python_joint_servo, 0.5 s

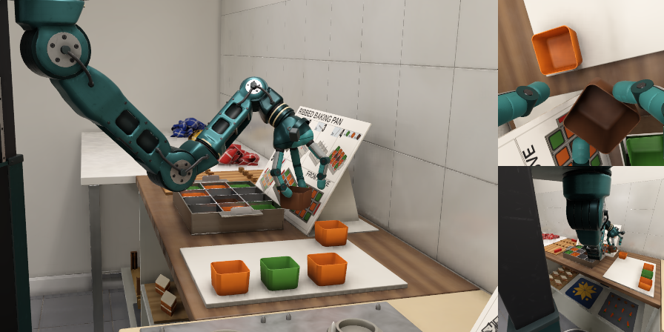R joints -44 38 95 -50 -97 -139, 530 267 125, 27 -11 -96, -90 33 -29, 68, tips 0 -42 152, 37 21 152, -37 21 153. Torso joints 644. Base. Camera 608 -1002 424, -16 97 -20, 99 16 2
arm.servo_j([-0.769, 0.664, 1.665, -0.866, -1.687, -2.426])
arm.gripper.move(0.068)
arm.move_thumb(0.000, -0.042, 0.152)
arm.move_index(0.037, 0.021, 0.152)
arm.move_middle(-0.037, 0.021, 0.153)
torso.move(0.644)
base.move(0.000, 0.000, 0.000)

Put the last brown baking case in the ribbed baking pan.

arm.servo_j([-1.059, 0.590, 1.812, -0.792, -1.666, -2.545])
arm.gripper.move(0.066)
arm.move_index(0.036, 0.021, 0.152)
arm.move_middle(-0.036, 0.021, 0.152)
